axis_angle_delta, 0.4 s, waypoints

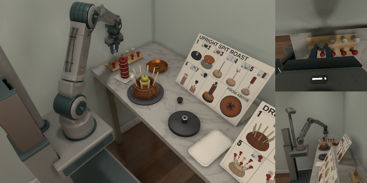R 541 297 99, 2 21 -98, 99 -12 0, 24. Base. Camera -141 -687 786, 49 56 -67, 71 -70 -7

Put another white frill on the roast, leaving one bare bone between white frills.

position: -3.0 -10.8 8.9; rotation: 0.39 -0.05 -0.92 11.5; gripper: 2.0
base: 0.0 0.0 0.0
